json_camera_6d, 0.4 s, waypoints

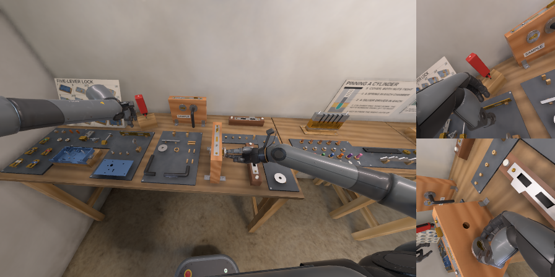R 92 63 629, -100 -5 2, 1 29 96, 30, tips 15 22 124, 25 66 125, 6 71 125, -14 43 56. L -392 -88 717, 0 71 71, 20 69 -69, 35, tips 17 -21 124, 26 -72 125, 6 -73 124, -13 -40 67. Base. Camera 611, 0 -70 -71
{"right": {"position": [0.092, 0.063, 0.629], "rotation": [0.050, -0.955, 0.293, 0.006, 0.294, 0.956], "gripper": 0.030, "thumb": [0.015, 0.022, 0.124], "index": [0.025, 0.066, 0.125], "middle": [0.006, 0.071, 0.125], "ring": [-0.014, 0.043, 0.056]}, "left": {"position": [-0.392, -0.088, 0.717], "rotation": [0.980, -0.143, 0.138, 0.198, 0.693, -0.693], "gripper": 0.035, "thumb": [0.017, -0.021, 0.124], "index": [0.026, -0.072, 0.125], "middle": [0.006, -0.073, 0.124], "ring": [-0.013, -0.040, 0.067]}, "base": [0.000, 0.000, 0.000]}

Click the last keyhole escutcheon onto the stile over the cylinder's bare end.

{"right": {"position": [0.089, 0.064, 0.629], "rotation": [0.050, -0.955, 0.294, 0.006, 0.294, 0.956], "gripper": 0.015, "thumb": [0.018, 0.041, 0.120], "index": [0.024, 0.056, 0.122], "middle": [0.006, 0.064, 0.123], "ring": [-0.013, 0.043, 0.056]}, "left": {"position": [-0.392, -0.088, 0.717], "rotation": [0.980, -0.143, 0.137, 0.198, 0.693, -0.694], "gripper": 0.036, "thumb": [0.017, -0.021, 0.124], "index": [0.026, -0.073, 0.125], "middle": [0.006, -0.073, 0.124], "ring": [-0.013, -0.040, 0.067]}, "base": [0.000, 0.000, 0.000]}
